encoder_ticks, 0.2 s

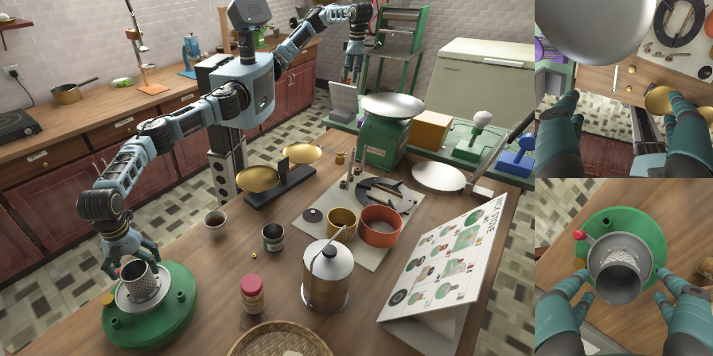R joints 95 116 -90 51 86 -92 -96, 80 -784 198, 0 0 -100, 86 51 0, 87, tips 19 -53 132, 19 51 132, -19 51 132, -19 -51 132. L joints 140 41 -115 96 -53 97 -41, 435 183 419, 0 0 -100, 0 -100 0, 112, tips 19 66 131, 19 -66 131, -19 -66 131, -19 66 131. Torso joints 752. Base. Camera 599 -1045 815, -34 71 -61, 92 39 -5
3127,3365,1025,2624,3022,1000,954,87,19,-53,132,19,51,132,-19,51,132,-19,-51,132,3646,2516,742,3144,1447,3156,1585,112,19,66,131,19,-66,131,-19,-66,131,-19,66,131,752,0,0,2048

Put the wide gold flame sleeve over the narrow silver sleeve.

3104,3420,1097,2839,3022,935,1051,110,19,-63,131,19,63,131,-19,63,131,-19,-63,131,3646,2516,742,3143,1447,3156,1584,112,19,66,131,19,-66,131,-19,-66,131,-19,66,131,752,0,0,2048
